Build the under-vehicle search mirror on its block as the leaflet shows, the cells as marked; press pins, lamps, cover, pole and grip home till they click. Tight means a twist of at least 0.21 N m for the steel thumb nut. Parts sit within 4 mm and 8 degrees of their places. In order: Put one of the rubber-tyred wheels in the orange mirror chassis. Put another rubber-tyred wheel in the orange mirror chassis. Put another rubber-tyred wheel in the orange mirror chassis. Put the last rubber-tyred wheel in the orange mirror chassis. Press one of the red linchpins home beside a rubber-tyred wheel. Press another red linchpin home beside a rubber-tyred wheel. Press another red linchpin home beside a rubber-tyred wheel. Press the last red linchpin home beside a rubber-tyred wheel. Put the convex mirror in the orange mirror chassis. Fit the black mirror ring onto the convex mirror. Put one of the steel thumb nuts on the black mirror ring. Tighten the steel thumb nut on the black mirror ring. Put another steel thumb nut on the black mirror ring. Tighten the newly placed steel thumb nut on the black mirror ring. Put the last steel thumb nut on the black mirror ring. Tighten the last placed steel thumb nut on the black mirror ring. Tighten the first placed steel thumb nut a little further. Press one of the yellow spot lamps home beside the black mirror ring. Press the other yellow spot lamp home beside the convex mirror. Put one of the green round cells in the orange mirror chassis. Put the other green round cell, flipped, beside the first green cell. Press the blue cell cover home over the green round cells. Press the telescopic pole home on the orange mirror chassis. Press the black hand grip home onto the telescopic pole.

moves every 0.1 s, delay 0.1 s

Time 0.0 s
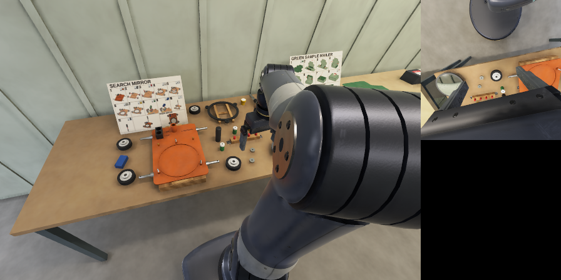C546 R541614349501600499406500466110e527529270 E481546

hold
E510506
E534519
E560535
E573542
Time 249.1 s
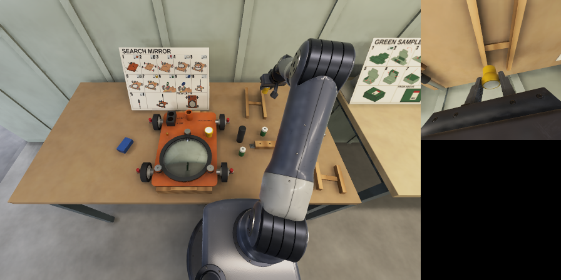C557 R566655423494587550401501486036e556557327 E500557

R439493470499483501500
R439493470500483500500
R439494469500482500500
R440495469500482501500
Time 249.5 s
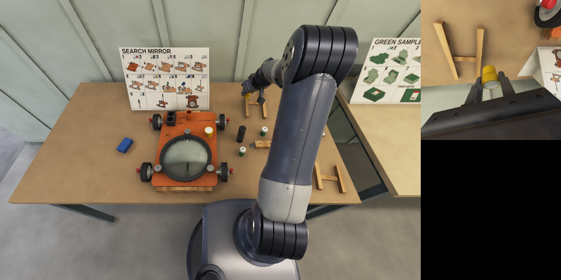C557 R540651410482587546408501461036e546547319 E500557

R440496470499483501500
R440497470499483500500
R439498469500482500500
R440498469500482501500
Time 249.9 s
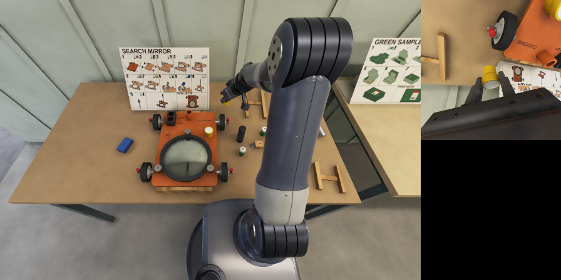C557 R515650396471587539421501439036e537542312 E500557

R441499469500482501500
R441500469500483501500
R440500468500483501500
R441501468499482500500
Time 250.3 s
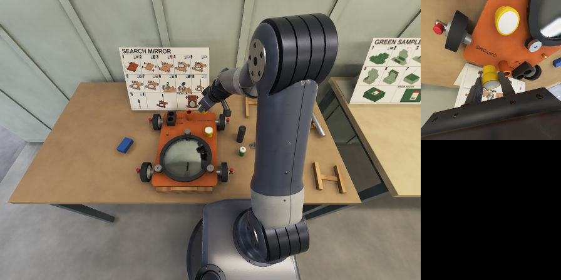C557 R489649383461587531439501421036e528539307 E500557

R441502469499482500500
R441503469500483501500
R446504471500484501500
R452506474500486501500
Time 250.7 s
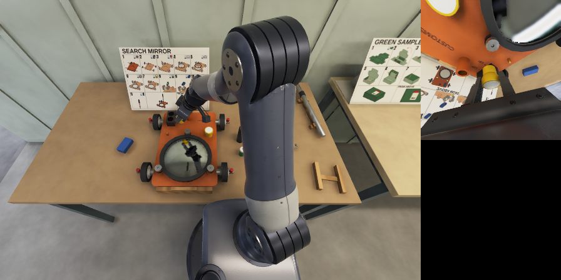C557 R464650369455587519462501408036e519539304 E500557

R464508481500489501500
R476508487500493500500
R489505494500497500500
hold
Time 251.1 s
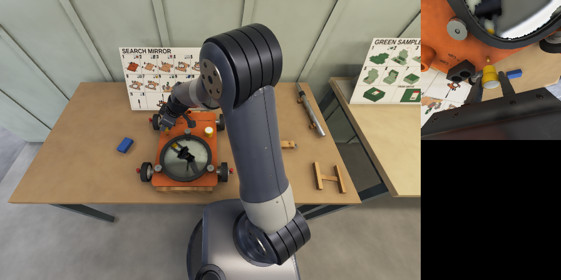C557 R450653361453587513475500403036e511542304 E500557

R500500500
hold
R501502500
R501508500499499500500
R501514500
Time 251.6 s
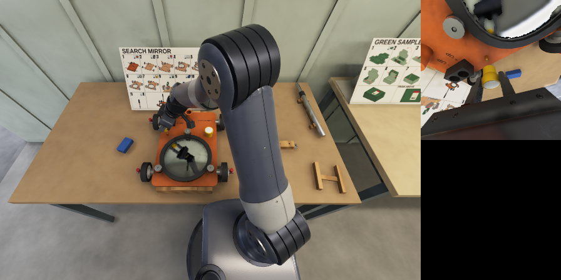C557 R450654361452587513475501403036e510542304 E500557

R502515500
R502513500
R501512500
R500511500
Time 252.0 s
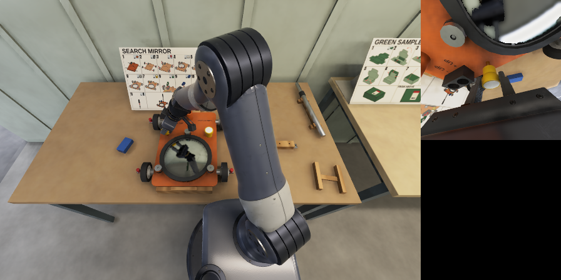C557 R450659361452587511476500403036e509545308 E500557

R501507499
R501503499
hold
hold
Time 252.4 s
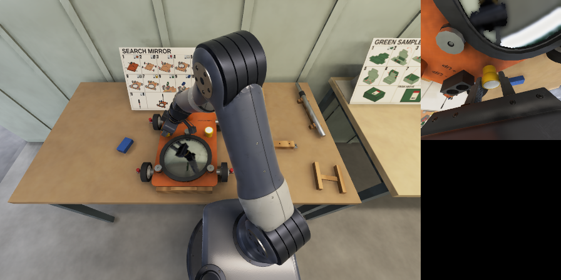C557 R450663361452587511476500403036e508546309 E500557

R500504500
R500508500
R500509500
R501508499
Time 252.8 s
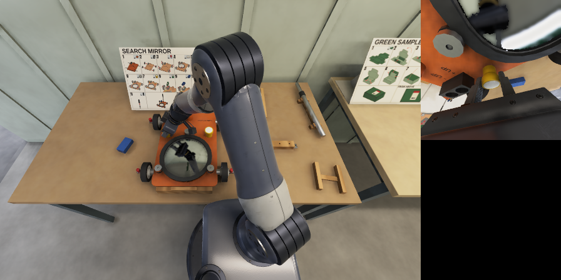C557 R450664361452587511476500403036e507547310 E500557

R501508499
hold
R500504499
R500501499
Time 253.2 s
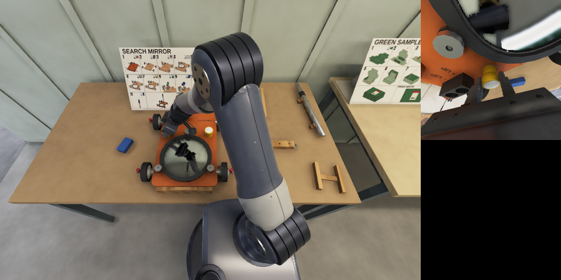C557 R450665362452587512476500403036e507547311 E500557

R500500499
hold
hold
R501500499499500500514
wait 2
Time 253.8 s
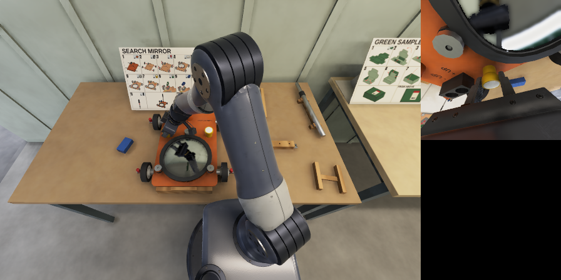C557 R450665361452587512476500403036e507547310 E500557

R500500500
hold
hold
hold
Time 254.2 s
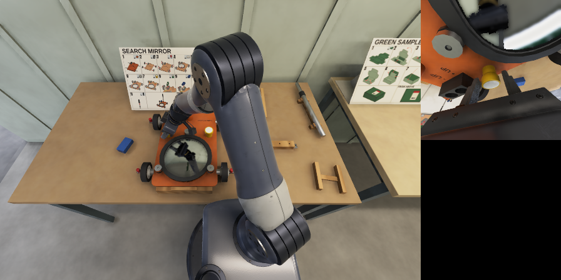C557 R450665361452587511476499403050e507547310 E500557

hold
R509487498501500500500
R519474496500502500500
R533471494498509498500
R545477491494517495500
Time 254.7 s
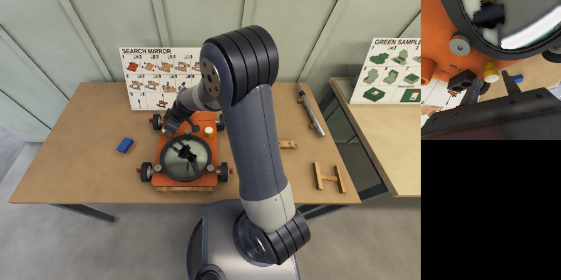C557 R456657360453587512473499404050e511543307 E500557

R556486489492524493500
R563496488490528492497
R566502487489529492500
R567504486489530492500
